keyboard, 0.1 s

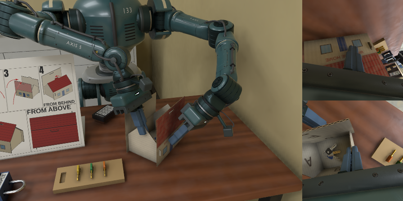R -29 379 544, 29 93 -21, -57 -1 -82, 1. L 60 424 553, -64 77 -2, -50 -43 -75, 0. Base. Camera 482, -1 47 88, 100 2 0

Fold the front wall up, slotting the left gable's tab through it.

R> x1 L> d7 s4
